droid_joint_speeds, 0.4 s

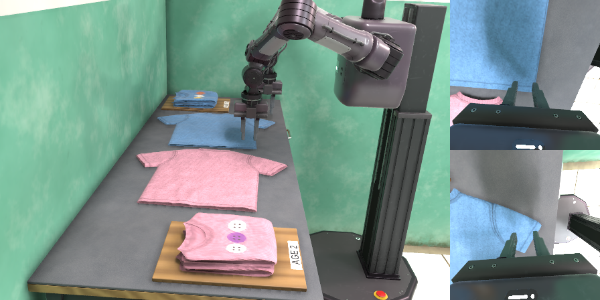R joints 122 42 -127 128 -65 10 78, 371 -169 833, 0 0 -100, -100 -4 0, 34. L joints 115 25 -124 111 -61 14 85, 433 97 817, 0 0 -100, -100 -4 0, 30. Torso joints 619. Base. Camera 447 1507 1317, 4 -93 -37, -100 -6 3

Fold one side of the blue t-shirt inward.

[-0.14, -0.04, -0.05, -0.05, 0.08, -0.15, -0.02, 0.69, -0.04, -0.01, -0.02, -0.01, 0.02, -0.04, 0.00, 0.73, 0.000, 0.000, 0.000, 0.000]
